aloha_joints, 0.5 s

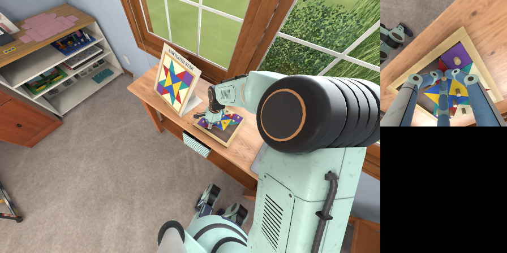R joints -42 37 95 -12 40 28, 370 358 46, 0 0 -100, 93 38 0, 7, tips 0 -11 146, 10 6 146, -11 6 146. Torso joints 150. Base. Camera 32 247 689, 35 27 -90, 60 -80 0
[-0.730, 0.647, 1.659, -0.208, 0.701, 0.492, 0.05, 0.000, -0.011, 0.146, 0.010, 0.006, 0.146, -0.011, 0.006, 0.146, 0.150, 0.000, 0.000, 0.000]

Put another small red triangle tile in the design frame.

[-0.730, 0.664, 1.647, -0.209, 0.695, 0.493, 0.05, 0.000, -0.012, 0.146, 0.011, 0.007, 0.146, -0.012, 0.006, 0.146, 0.150, 0.000, 0.000, 0.000]
